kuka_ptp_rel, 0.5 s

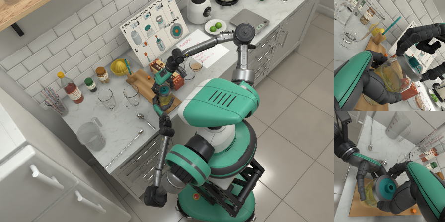R joints 149 55 -129 121 -56 45 169, 426 -94 1054, -1 1 -100, 47 88 1, 63, tips 17 10 125, 25 87 125, 7 89 125, -10 43 56, -22 42 51. L joints 25 34 -54 131 -16 -34 136, 426 -89 990, 21 -97 -8, -98 -21 1, 73, tips 16 -3 124, 21 -91 125, 4 -92 125, -13 -92 121, -27 -89 109. Torso joints 232. Base. Camera -217 461 2229, 40 -33 -85, -78 -62 -12

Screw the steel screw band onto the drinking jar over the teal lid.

R: GRIP(64.4)
R: SET_thumb({thumb_x -2.1, thumb_y -44.0, thumb_z 11.2})
R: SET_index({index_x 2.8, index_y 25.8, index_z 2.9})
R: SET_middle({middle_x 0.5, middle_y 25.6, middle_z 5.1})
L: GRIP(57.9)
